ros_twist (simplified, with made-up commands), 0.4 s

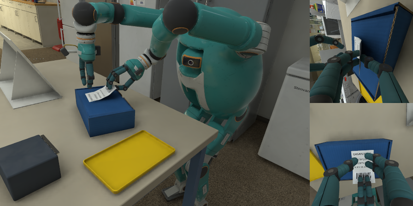R 585 -21 139, 1 -3 -100, -5 -100 3, 15, tips 0 -17 146, 12 15 146, -12 16 147. L 496 -21 108, 83 -4 -56, -56 4 -83, 0, tips 0 4 145, 12 -9 146, -12 -8 146. Base. Camera 767 733 443, -48 -76 -45, -86 50 7

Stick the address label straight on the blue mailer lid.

right_twist: {linear: {x: -0.018, y: -0.002, z: -0.068}, angular: {x: 0.00, y: 0.00, z: 0.00}}
right_gripper: {position: 0.016}
right_thumb: {thumb_x: 0.000, thumb_y: 0.000, thumb_z: 0.000}
right_index: {index_x: 0.000, index_y: 0.000, index_z: 0.000}
right_middle: {middle_x: 0.000, middle_y: 0.000, middle_z: 0.000}
left_twist: {linear: {x: 0.000, y: 0.000, z: 0.000}, angular: {x: 0.00, y: 0.00, z: 0.00}}
left_gripper: {position: 0.000}
left_thumb: {thumb_x: 0.000, thumb_y: 0.000, thumb_z: 0.000}
left_index: {index_x: 0.000, index_y: 0.000, index_z: 0.000}
left_middle: {middle_x: 0.000, middle_y: 0.000, middle_z: 0.000}
cmd_vel: {linear: {x: 0.000, y: 0.000}, angular: {z: 0.000}}
